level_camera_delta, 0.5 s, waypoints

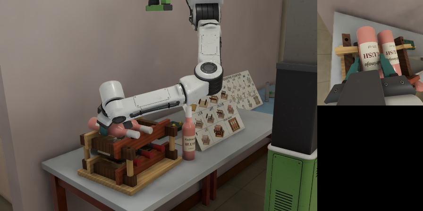R -204 419 1184, -20 74 65, 52 -48 70, 56. Base. Camera 619, -1 27 96, 100 3 0

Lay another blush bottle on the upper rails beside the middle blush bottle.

R501507501500500500510 B500500500
